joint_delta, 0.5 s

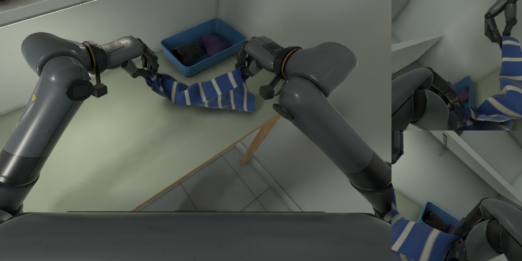R joints 9 48 -19 144 25 -64 32, 513 -128 1025, 39 18 -90, 82 39 43, 0, tips 14 42 123, 24 51 125, 6 57 123, -13 50 121. L joints 7 44 -8 140 52 -62 6, 509 130 1021, 30 -29 -91, -68 61 -42, 0, tips 18 -41 122, 25 -59 123, 6 -56 126, -13 -52 121. Torso joints 632. Base. Head 0 60. Camera 117 0 1370, 50 0 -87, 0 -100 0

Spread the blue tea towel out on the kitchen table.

R497501503500502502498500t507526488i499483492m500497498r500501501 L502498495502490498509501t502479490i499511495m500512494r500501500 B491499599
